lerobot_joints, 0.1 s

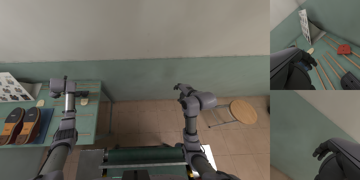R joints 1 16 134 13 -97 11, 430 -310 1057, 0 0 -100, 100 0 0, 71, tips 15 4 125, 24 89 125, 5 89 125, -11 40 66, -27 38 59. L joints 22 25 76 -13 -92 76, 501 563 969, -1 0 -100, -6 -100 0, 75, tips 15 -2 124, 25 -91 125, 5 -92 126, -11 -40 66, -27 -38 59. Torso joints 563. Base. Camera 219 -2 1652, 39 -1 -92, -4 -100 0
{"right_j1.pos": 1.0, "right_j2.pos": 15.8, "right_j3.pos": 134.1, "right_j4.pos": 12.9, "right_j5.pos": -96.8, "right_j6.pos": 11.2, "right_grip.pos": 73, "right_thumb_x.pos": 14.8, "right_thumb_y.pos": 3.9, "right_thumb_z.pos": 124.7, "right_index_x.pos": 24.4, "right_index_y.pos": 89.5, "right_index_z.pos": 125.5, "right_middle_x.pos": 5.0, "right_middle_y.pos": 89.4, "right_middle_z.pos": 125.1, "right_ring_x.pos": -11.3, "right_ring_y.pos": 40.2, "right_ring_z.pos": 65.9, "right_little_x.pos": -27.1, "right_little_y.pos": 37.6, "right_little_z.pos": 59.2, "left_j1.pos": 22.0, "left_j2.pos": 24.6, "left_j3.pos": 75.9, "left_j4.pos": -13.4, "left_j5.pos": -92.1, "left_j6.pos": 76.5, "left_grip.pos": 78, "left_thumb_x.pos": 14.8, "left_thumb_y.pos": -1.6, "left_thumb_z.pos": 124.3, "left_index_x.pos": 24.6, "left_index_y.pos": -91.4, "left_index_z.pos": 125.3, "left_middle_x.pos": 5.0, "left_middle_y.pos": -91.8, "left_middle_z.pos": 125.5, "left_ring_x.pos": -11.3, "left_ring_y.pos": -40.2, "left_ring_z.pos": 65.7, "left_little_x.pos": -27.1, "left_little_y.pos": -38.0, "left_little_z.pos": 59.4, "t1.pos": 562.8, "forward.pos": 0.0, "left.pos": 0.0, "turn_left.pos": 0.0}

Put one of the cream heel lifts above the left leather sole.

{"right_j1.pos": 1.0, "right_j2.pos": 15.9, "right_j3.pos": 134.1, "right_j4.pos": 13.0, "right_j5.pos": -96.8, "right_j6.pos": 11.3, "right_grip.pos": 73, "right_thumb_x.pos": 14.7, "right_thumb_y.pos": 3.4, "right_thumb_z.pos": 124.7, "right_index_x.pos": 24.6, "right_index_y.pos": 89.3, "right_index_z.pos": 125.5, "right_middle_x.pos": 5.0, "right_middle_y.pos": 89.6, "right_middle_z.pos": 125.2, "right_ring_x.pos": -11.4, "right_ring_y.pos": 40.0, "right_ring_z.pos": 65.8, "right_little_x.pos": -27.1, "right_little_y.pos": 37.8, "right_little_z.pos": 59.1, "left_j1.pos": 20.4, "left_j2.pos": 21.3, "left_j3.pos": 74.5, "left_j4.pos": -16.6, "left_j5.pos": -90.3, "left_j6.pos": 79.4, "left_grip.pos": 68, "left_thumb_x.pos": 14.8, "left_thumb_y.pos": -5.9, "left_thumb_z.pos": 124.3, "left_index_x.pos": 23.6, "left_index_y.pos": -86.4, "left_index_z.pos": 125.3, "left_middle_x.pos": 5.0, "left_middle_y.pos": -87.5, "left_middle_z.pos": 125.5, "left_ring_x.pos": -11.5, "left_ring_y.pos": -39.9, "left_ring_z.pos": 65.6, "left_little_x.pos": -27.4, "left_little_y.pos": -37.9, "left_little_z.pos": 59.5, "t1.pos": 562.7, "forward.pos": -0.1, "left.pos": 0.2, "turn_left.pos": 0.0}
